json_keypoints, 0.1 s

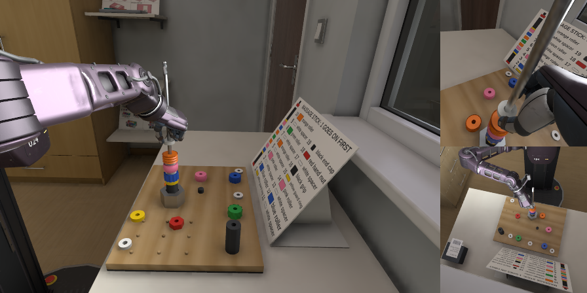R 435 -38 217, -13 37 -92, 94 34 0, 14, tips 13 20 105, 13 57 106, 6 37 56, -8 35 50, -18 34 45. Base. Camera 450 -653 472, 17 90 -41, 98 -17 2
{"arm": {"points": [451.1, -81.7, 327.8, 419.0, -43.6, 217.3, 450.9, -32.1, 217.2], "thumb": [12.6, 20.5, 104.7], "index": [12.8, 57.1, 105.5], "middle": [5.5, 37.0, 56.5], "ring": [-8.4, 35.1, 50.4], "little": [-18.2, 33.9, 45.5]}, "base": [0.0, 0.0, 0.000]}

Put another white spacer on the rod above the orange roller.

{"arm": {"points": [451.2, -81.7, 302.5, 425.9, -41.3, 191.9, 444.7, -34.5, 191.9], "thumb": [12.6, 24.5, 103.7], "index": [12.7, 54.1, 104.5], "middle": [5.4, 37.4, 56.4], "ring": [-8.7, 34.6, 50.1], "little": [-18.0, 34.0, 45.5]}}
